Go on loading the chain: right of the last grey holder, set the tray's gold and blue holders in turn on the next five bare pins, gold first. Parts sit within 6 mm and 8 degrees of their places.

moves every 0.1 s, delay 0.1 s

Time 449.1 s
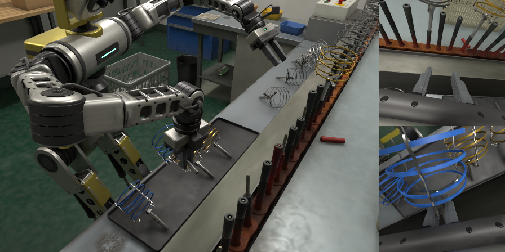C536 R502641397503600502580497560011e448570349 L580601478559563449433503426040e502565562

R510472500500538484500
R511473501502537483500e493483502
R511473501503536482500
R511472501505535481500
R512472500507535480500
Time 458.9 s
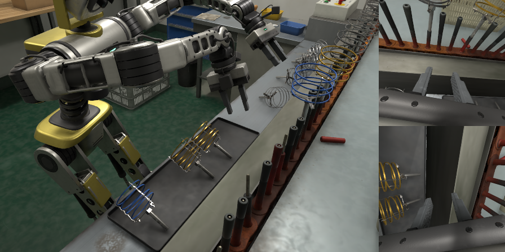C536 R540622433533592478591463482040e477565388 L580601478559563449433503426040e502565562

R493517510500464519500
R493517509502464518500
R494517508504464517500
R494518508506463516500
R494520508508462514500e505518506
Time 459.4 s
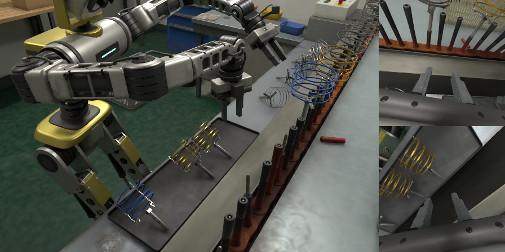C536 R537631438508600495589495545040e480574390 L580601478559563449433503426040e502565562

R494522508509464512500
R496529507508472509500
R497534506506481506500
R498529503
R499520501500497500500
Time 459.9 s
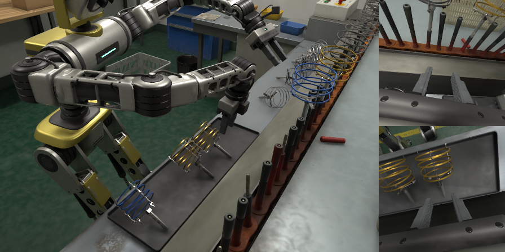C536 R534645442489599508556500583040e482586394 L580601478559563449433503426040e502565562

R500510500
R500503500500500500500
hold
hold
R499517501500501500500
R497534503500502499496e500515501
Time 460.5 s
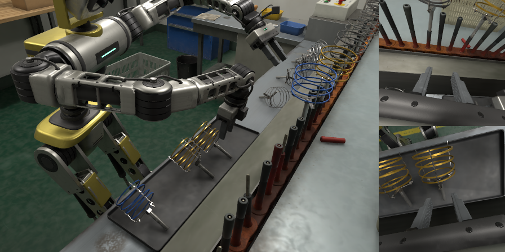C536 R534649442489599508556500583040e482589394 L580601478559563449433503426040e502565562

R496544504e499519502
R496543504500501500496
R497531503
R499517501
R500506500
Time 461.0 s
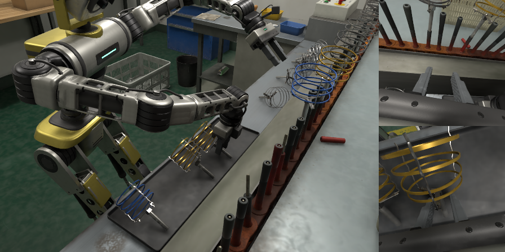C536 R532669443489599508557500582032e482599396 L580601478559563449433503426040e502565562

hold
hold
R500500500500500500468
hold
hold
hold
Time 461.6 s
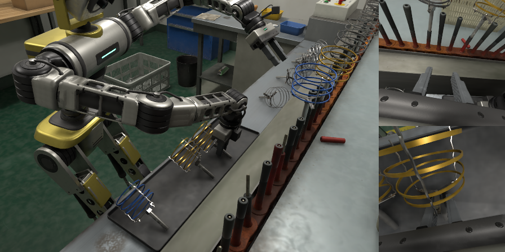C536 R532670443489599508557500582011e482600396 L580601478559563449433503426040e502565562

hold
hold
R499487499
R497473498499501499500
R495459494498506498500
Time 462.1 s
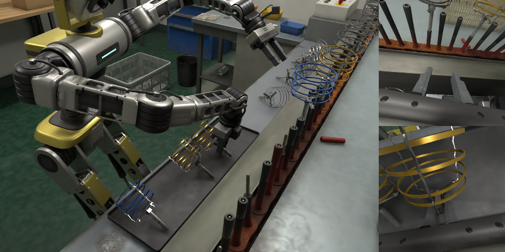C536 R532667443490599508558500582011e482599396 L580601478559563449433503426040e502565562

R492451490496512497500e496467478
R491449487494522493500e493462475 Le500498500
R490454485492530490500e491462477
R490460483492535487500
R492462482492537485500
